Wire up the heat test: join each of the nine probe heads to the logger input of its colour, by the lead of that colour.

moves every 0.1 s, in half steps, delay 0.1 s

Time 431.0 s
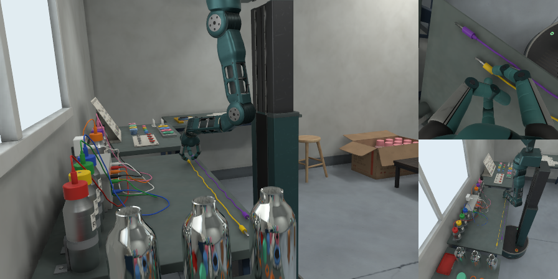C512 R473605658489589544523545414026t500529607i515509652m485509652e530543575

R499516504
R500512502
R500508502
hold
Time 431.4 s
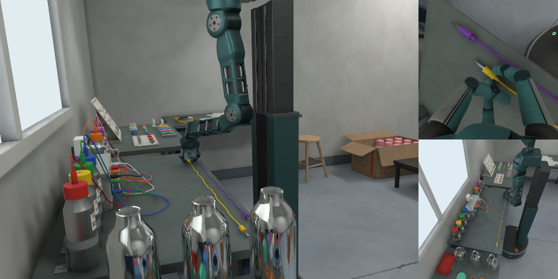C512 R472608659489589544523545414026t500529606i515509652m485509652e529543576

hold
Ri491495499m509495499
Ri481489489m519489489
hold
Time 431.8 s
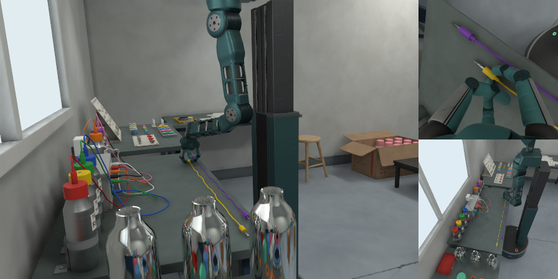C512 R472608659488589544523545414023t500529606i513507653m487507653e529543576

Ri484492489m516492489
Ri485492490m515492490
Rm515492491
Rm515492492
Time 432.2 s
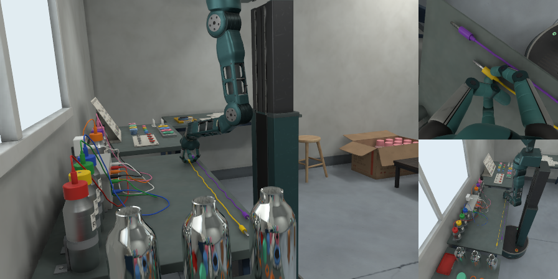C512 R473609659489589544523545414021t500529607i512507651m488507651e529543576

hold
hold
R498478498502500500500
R497454497503500497500
